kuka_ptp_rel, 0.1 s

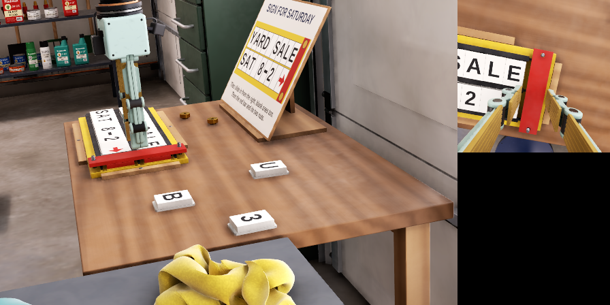R joints -5 40 115 0 25 2, 716 58 72, 0 0 -100, 5 -100 0, 52. Torso joints 69. Camera 587 -1341 456, 21 93 -30, 96 -25 -9

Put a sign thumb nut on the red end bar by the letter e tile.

PTP_REL {A1 -0.96, A2 0.69, A3 -1.91, A4 -0.43, A5 1.50, A6 -6.10}
